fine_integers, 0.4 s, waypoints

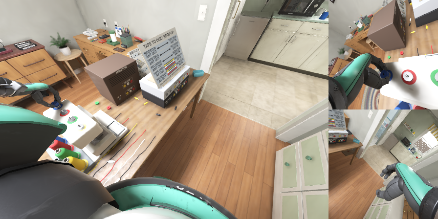R 314 -399 544, 14 0 -99, 99 0 14, 44, tips 16 17 125, 24 76 125, 6 76 125, -10 40 66, -21 39 59. L 250 655 264, -2 1 -100, -96 -26 1, 20, tips 17 -28 124, 24 -61 125, 6 -64 125, -10 -42 56, -22 -42 51. Base. Head 20 48. Camera 94 26 642, 59 23 -77, 34 -94 -2
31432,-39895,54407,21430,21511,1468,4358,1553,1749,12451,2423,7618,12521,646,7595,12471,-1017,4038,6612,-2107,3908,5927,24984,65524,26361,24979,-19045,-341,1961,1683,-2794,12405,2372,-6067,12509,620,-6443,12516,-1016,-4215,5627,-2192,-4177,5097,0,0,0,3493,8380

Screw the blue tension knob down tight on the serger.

31358,-39786,54365,21420,21504,1455,4402,1554,1729,12451,2422,7625,12521,643,7552,12468,-1030,4050,6540,-2057,3890,5914,24728,65644,26361,16933,-26390,-225,549,1377,-4295,12001,2237,-5407,12292,601,-5686,12216,-1014,-4305,5583,-2150,-4167,5090,-27,40,0,3438,8364
